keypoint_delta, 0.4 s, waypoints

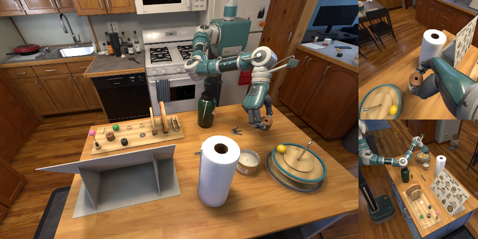R 295 395 449, 41 87 -27, -77 18 -61, 35, tips 15 20 124, 23 70 125, 7 70 125, -10 42 56, -22 42 51. Base. Camera 667, -2 64 77, 100 4 0

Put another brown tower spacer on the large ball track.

R657517481488501484522483489t501522494i499489497m500488496r500499501l500500500 B500500500
